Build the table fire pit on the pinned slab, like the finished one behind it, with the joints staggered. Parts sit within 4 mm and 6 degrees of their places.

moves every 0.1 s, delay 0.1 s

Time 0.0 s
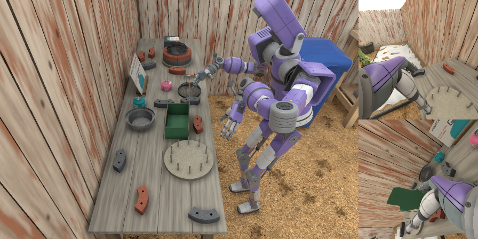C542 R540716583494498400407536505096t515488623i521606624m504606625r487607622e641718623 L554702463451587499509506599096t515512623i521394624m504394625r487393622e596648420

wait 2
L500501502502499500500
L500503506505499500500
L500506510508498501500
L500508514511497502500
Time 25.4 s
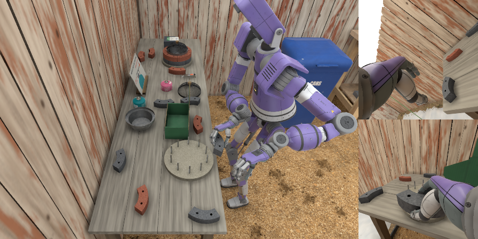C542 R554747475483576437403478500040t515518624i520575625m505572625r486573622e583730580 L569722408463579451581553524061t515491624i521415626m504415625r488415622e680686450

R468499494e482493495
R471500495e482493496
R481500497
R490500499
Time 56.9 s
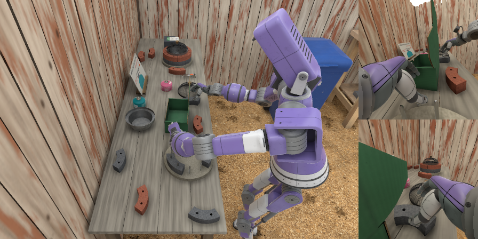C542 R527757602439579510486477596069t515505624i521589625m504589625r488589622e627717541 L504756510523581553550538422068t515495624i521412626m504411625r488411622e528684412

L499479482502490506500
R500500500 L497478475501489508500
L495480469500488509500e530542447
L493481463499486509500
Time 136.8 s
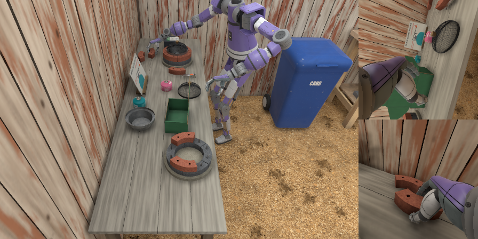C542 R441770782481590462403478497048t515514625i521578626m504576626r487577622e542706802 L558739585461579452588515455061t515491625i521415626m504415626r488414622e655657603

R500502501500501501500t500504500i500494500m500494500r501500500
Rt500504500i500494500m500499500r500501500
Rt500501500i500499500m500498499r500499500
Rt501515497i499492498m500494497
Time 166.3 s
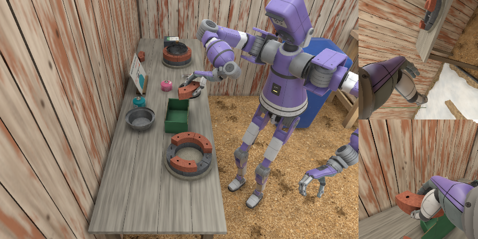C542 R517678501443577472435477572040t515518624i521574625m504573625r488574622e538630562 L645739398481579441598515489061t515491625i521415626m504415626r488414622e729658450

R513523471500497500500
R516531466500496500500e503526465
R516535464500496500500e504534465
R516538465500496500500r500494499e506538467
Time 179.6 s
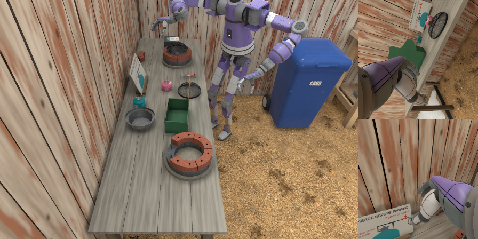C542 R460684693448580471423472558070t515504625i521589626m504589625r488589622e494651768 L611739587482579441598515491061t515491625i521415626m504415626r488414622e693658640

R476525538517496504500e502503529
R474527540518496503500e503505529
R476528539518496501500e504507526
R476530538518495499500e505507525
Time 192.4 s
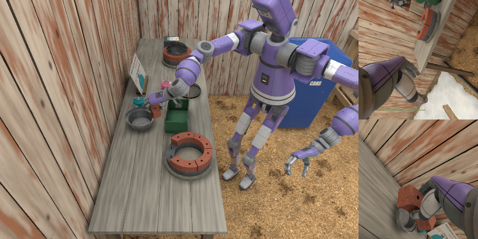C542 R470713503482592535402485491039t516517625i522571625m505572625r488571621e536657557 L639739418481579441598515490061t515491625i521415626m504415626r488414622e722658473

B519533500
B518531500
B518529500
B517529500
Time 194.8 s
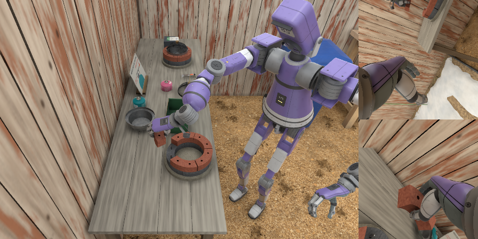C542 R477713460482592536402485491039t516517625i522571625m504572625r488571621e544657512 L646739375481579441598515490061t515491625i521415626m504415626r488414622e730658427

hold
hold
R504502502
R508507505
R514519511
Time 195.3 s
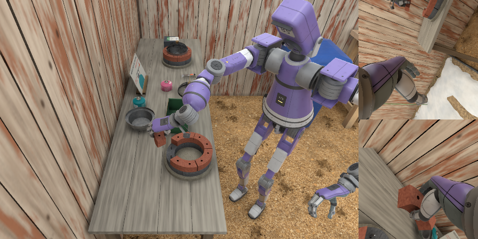C542 R478714460482592536402485491039t516517625i522571625m504572625r488571621e543657513 L646739374481579441598515490061t515491625i521415626m504415626r488414622e730658427

R519531515
R522542517
R521545516501501499500e496518511
R517543513e500518505
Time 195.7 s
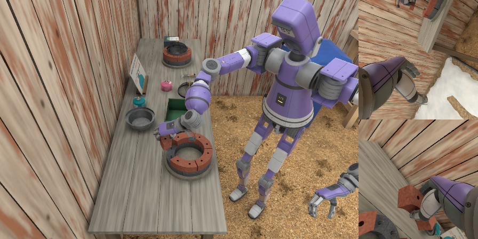C542 R487732468483592536402485491039t516517625i522571625m504572625r488571621e539663521 L646739375481579441598515490061t515491625i521415626m504415626r488414622e730658427

R512535508e502517501
R507522504e502512500
R504513502e502507499
R501504501e501502499
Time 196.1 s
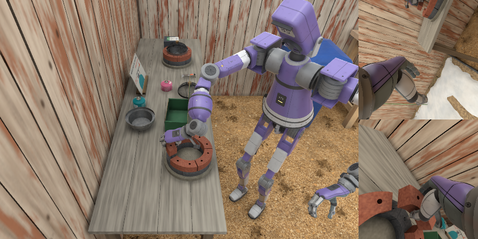C542 R491743470483592536402485491039t516517625i522571625m504572625r488571621e540669521 L646739374481579441598515490061t515491625i521415626m504415626r488414622e730658427

Re500500499
Rm501485494
hold
hold
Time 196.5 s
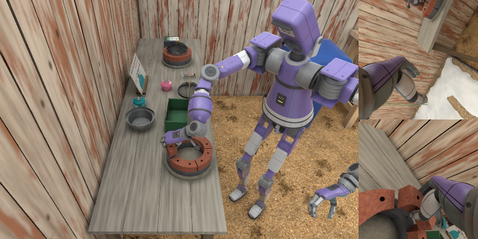C542 R491744470483592536401485491039t516517625i522571625m505571625r488571621e540669521 L646739374481579441598515490061t515491625i521415626m504415626r488414622e730657427

hold
R499501500501500498500
R498504500501499496500
R499506500
R500507500
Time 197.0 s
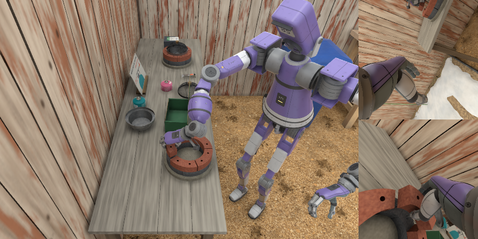C542 R490746470486592537401489490039t516517625i522571625m505571625r488571621e541670521 L646739374481579441598515490061t515491625i521415626m504415626r488414622e730657427

R501509500
R501510500
R500510499
R500510499
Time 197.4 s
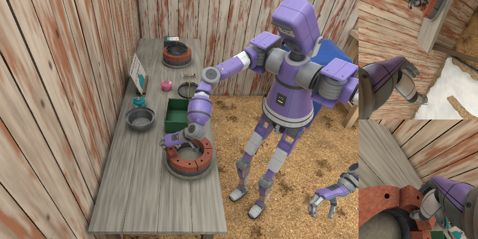C542 R490750470486592537401489490039t516517625i522571625m505571625r488571621e542674519 L646739374481579441598515490061t515491625i521415626m504415626r488414622e730657427

R501510500
R500510500
R500508500
R500506500
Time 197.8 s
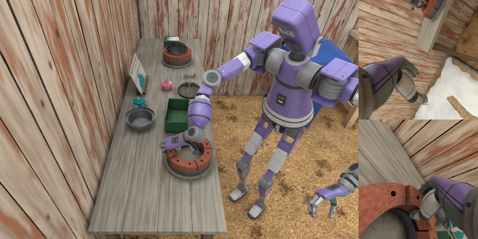C542 R490755470486592537401489490039t516517625i522571625m505571625r488571621e544677518 L646739374481579441598515490061t515491625i521415626m504415626r488414622e730657427

R500502499
hold
R501499500
hold
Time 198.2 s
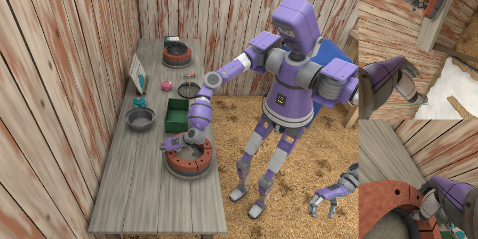C542 R490756470486592537401489490039t516517625i522571625m505571625r488571621e544678518 L646739374481579441598515490061t515491625i521415626m504415626r488414622e730657427

R500499500
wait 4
R500500500t500523495i499489497m500492497r500498500
R500499500t500499500i500499500m500499500r500499500
Ri500501500m500501500r500501500
R501498500t500499500i500502500m500502500r500502500
R501496500t500500499i500502500m500502500r500503500
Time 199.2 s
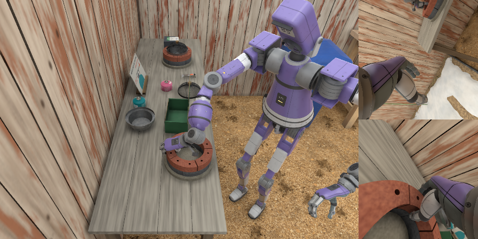C542 R490756470486592537401489490044t516514625i522573626m505573625r488572622e544678518 L646739375481579441598515490061t515491625i521415626m504415626r488414622e730657427

R500493500t500499500i500503500m500503500r500503500
R500486500t499494499i500508500m500508500r500508500
R500479501t499492500i500511500m500512500r500511500e492483505
R497468504501499500500t499495500i499509500m499508500r499509500
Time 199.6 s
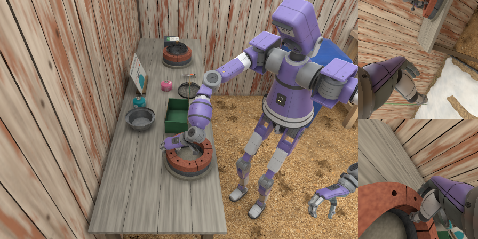C542 R490750470486592537401489490056t516509624i522580626m505581625r488580622e542673519 L646739375481579441598515490061t515491625i521415626m504415626r488414622e730658427

R495459507502498500500r499505500
R491453513503496501500t500501500
R488452519503495501500r500501500
R484453525504495501500e488468530
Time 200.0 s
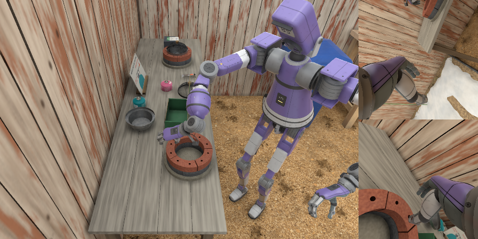C542 R488734474483590539402488485062t515508624i521585626m504585625r487585622e536661529 L647739374481579441598515490061t515491625i521415626m504415626r488414622e730658427

R482457529504496501500e491470531
R480461532504496501500e493476534
R477463535503495501500e494479537
R476469537503495501500e497483537
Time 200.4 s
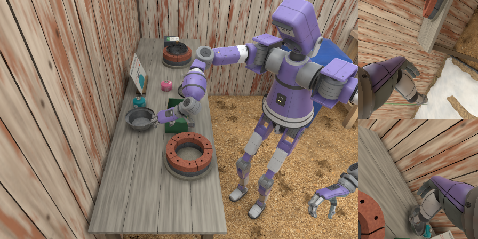C542 R478714489478588542404487477061t515508624i521585626m504585625r488585622e532650544 L646739374481579441598515490061t515491625i521415626m504415626r488414622e730658427

R474471540504496502500e499486537
R474475541504496502500e501490536
R474480542503495501500e502493536
R472481543503495502500e504494535
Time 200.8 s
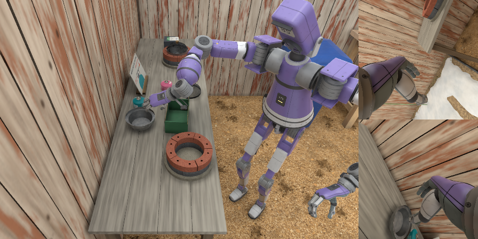C542 R466703507473585545406486469061t515508624i521585626m504585625r488585622e532645560 L646739374481579441598516490061t515491625i521415626m504415626r488414622e730658427

R471485545503495502500
R471488546503496502500
R472493544503496502500
R475498539503495502500
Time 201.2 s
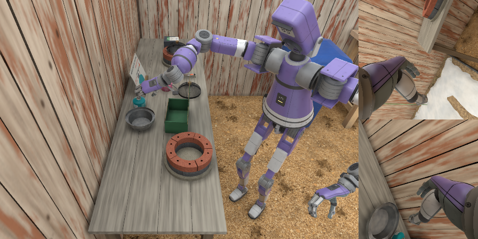C542 R455698524468582547408485463061t515508624i521585626m504585625r488585622e535646573 L647739375481579441598515490061t515491625i521415626m504415626r488414622e730658427

R480502531503496502500
R486503521502497501500e503501509
R493503511e501499504
R497502505500500501500
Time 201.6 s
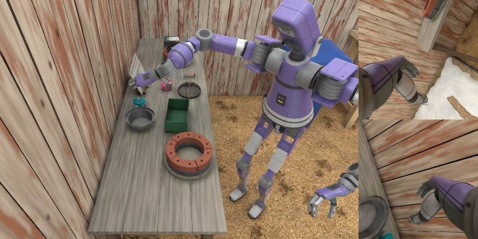C542 R447698535464580548411485458061t515508624i521585626m504585625r488585622e536647578 L646739375481579441598515490061t515491625i521415626m504415626r488414622e730658427

hold
hold
hold
hold
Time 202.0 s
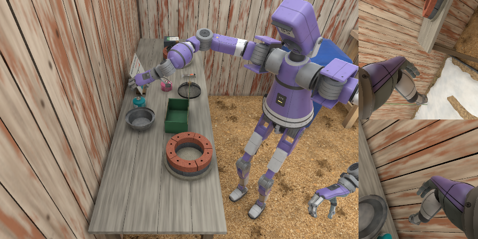C542 R447699536464580548411484458061t515508624i521585626m504585625r488585622e536647578 L647739375481579441598515490061t515491625i521415626m504415626r488414622e730658427

hold
R501500499
hold
R500500499
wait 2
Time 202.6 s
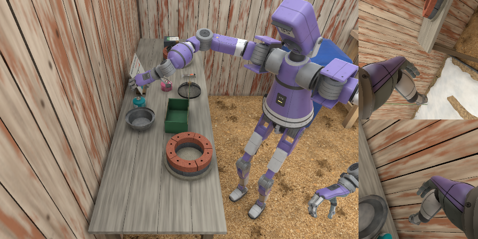C542 R447699536463580548411484458061t515508624i521585626m504585625r488585622e536647578 L647739375481579441598515490061t515491625i521415626m504415626r488414622e730658427

hold
B500500498
B501501493
B503502486
B505503478
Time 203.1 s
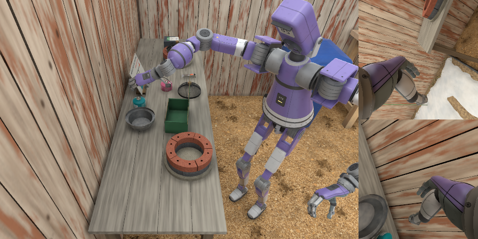C542 R447699539464580548410484460061t515508624i521585626m504585625r488585622e537647579 L644739374480579441598515488061t515491625i521415626m504415626r488414622e728658425

B507504470
B508505463
B509506456
B510507449
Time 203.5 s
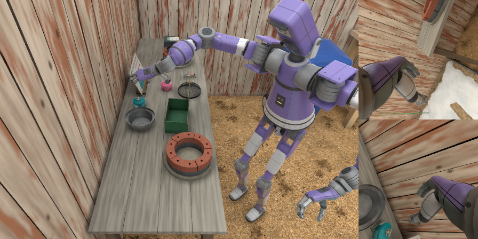C542 R448699554469580551407484468061t515508624i521585626m504585625r488585622e542647587 L629739372475579443597515479061t515491625i521415626m504415626r488414622e716658413

B512508443
B513508439
B514509434
B515509429
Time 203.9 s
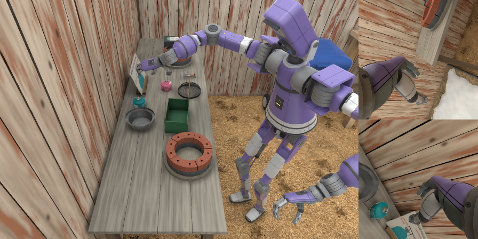C542 R455699582478580556402484485061t515508624i521585626m504585625r488585622e554647599 L601739371466579449591515462061t515491625i521415626m504415626r488414622e692658396

B516509426
B517510422
B517511419
B517511417
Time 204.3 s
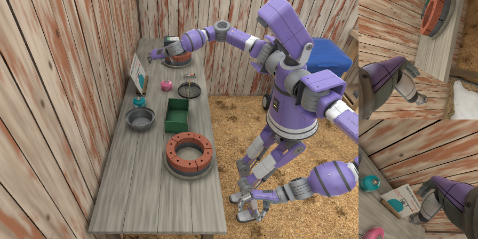C542 R471699616492580559402484508061t515508624i521585626m504585625r488585622e572647610 L565739378455579458580515442061t515491625i521415626m504415626r488414622e659658381

B518510417
B518511415
B518511416
B518511417
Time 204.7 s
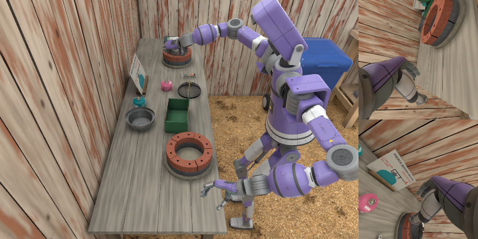C542 R501699653509580559408484535061t515508624i521585626m504585625r488585622e593647618 L524739397445579472561515422061t515491625i521415626m504415626r488414622e620658374

B517510420
B516510423
B516509425
B516509428
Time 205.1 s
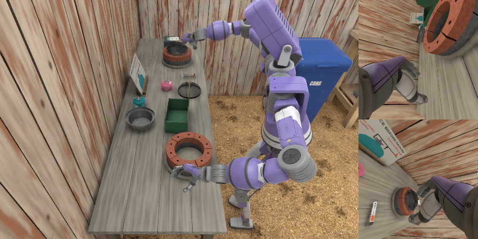C542 R528699673521580556417484553061t515508624i521585626m504585625r488585622e614647620 L498739418440579484544515411061t515491625i521415626m504415626r488414622e583658376

B515509431
R499501500 B513508439
B511507445
B510507449
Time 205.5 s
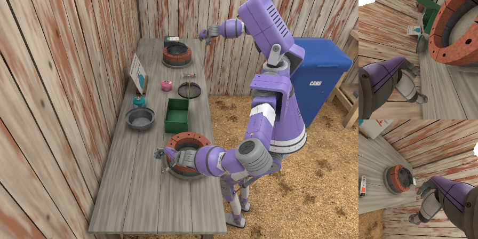C542 R558699686531580551429484569061t515508624i521585626m504585625r488585622e631647618 L478739442438579496525515404061t515491625i521415626m504415626r488414622e554658385

B509506455
B508505463
B506504470
B505503478
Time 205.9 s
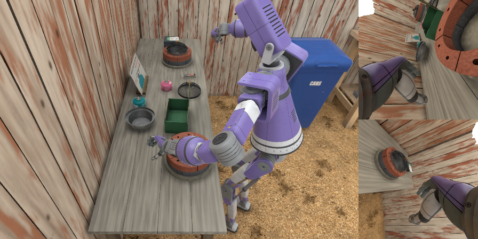C542 R580699692538580546439484578061t515508624i521585626m504585625r488585622e641647615 L467739461439579505512515402061t515491625i521415626m504415626r488414622e538658392

B503502485
B501501493
hold
hold
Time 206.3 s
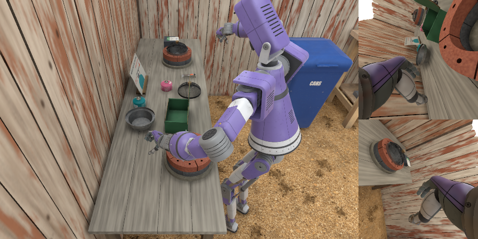C542 R584699693539580545441484579061t515508624i521585626m504585625r488585622e643647614 L466739466439579507509515402061t515491625i521415626m504415626r488414622e534658394

hold
hold
L499499504502500499500m500501500r500501500
L498498509505499499500t500494500i500506500m500505500r500507500
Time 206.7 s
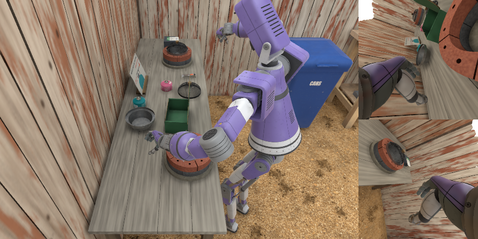C542 R584699693539580545441484579061t515508624i521585626m504585625r488585622e643647614 L466739466439579507509516402061t515491625i521415626m504415626r488414622e534658394

L496498520508499497500t500490500i500510500r500510500
L495499531511499495500t500496500i500505500m500505500r500505500
L492500541514498494500t500496500i500505500m500506500r500504500
L492502546515497493500m500502499
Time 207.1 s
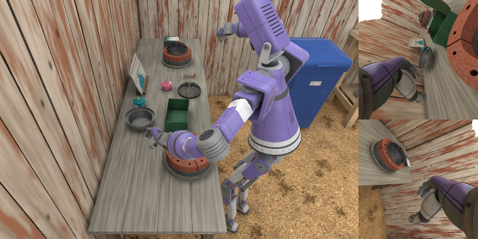C542 R584699693539580545441484579061t515508624i521585626m504585625r488585622e643647614 L464738476443580517512528405048t515485625i521422626m504420626r488422622e527660400

L492505549515497491500t501484497i500510498m500504498e465504534
L492507548514497490500t500498500i500501500m500502500e469509534
L492508549513497489500t501489498i500506499m500505500e472514536
L491509549512496488500t500506501i500496501m500501501e474513538
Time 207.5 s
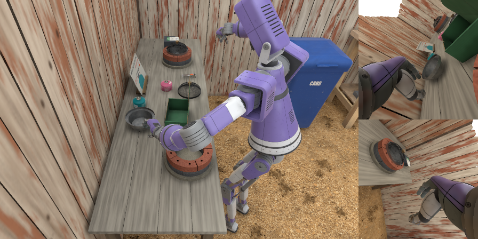C542 R584699693540580545441484579061t515508624i521585626m504585625r488585622e643647614 L460741498453582532522546414035t515477624i521428625m504424625r488424622e512664414

L491512546510496488500
L492514544509497488500m500498500
L493514537508497488500
L494513528506497488500
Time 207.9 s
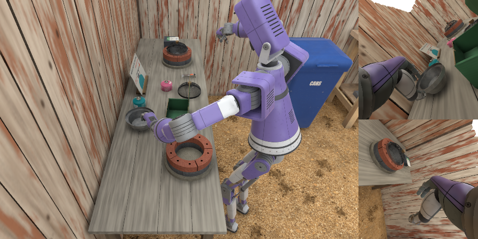C542 R584699693539580545441484579061t515508624i521585626m504585625r488585622e643647614 L457746518466584543535553423040t515481624i521425626m504425625r488424622e504670430

L496510517503497492500
L498507509
L499503504501499499500
L500501501
